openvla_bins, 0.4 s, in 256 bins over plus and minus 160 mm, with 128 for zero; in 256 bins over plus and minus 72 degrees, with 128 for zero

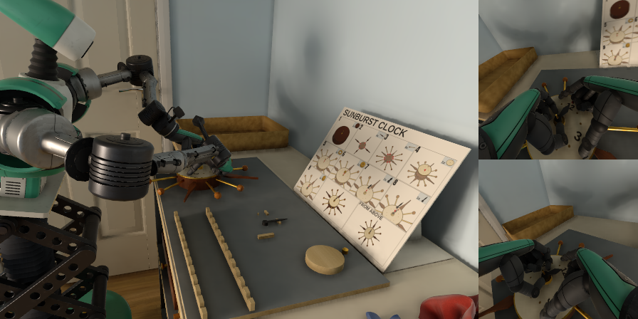R -108 27 1058, -57 44 69, 67 -23 71, 72, tips 16 -12 122, 15 107 123, 7 43 74, -10 40 66, -22 40 60. L -126 20 1074, 28 96 7, -66 25 -71, 10, tips 18 -30 107, 18 -65 108, 6 -43 74, -10 -40 66, -21 -39 60. Base. Camera 457, 3 -94 -34

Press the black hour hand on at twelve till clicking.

128 129 129 128 128 128 152 132 127 128 128 126 128 128 128 128 129 128 128 128 128 128 127 130 128 128 128 128 11 128 130 128 128 132 128 128 128 128 128 128 128 128 128 128 128 128 128
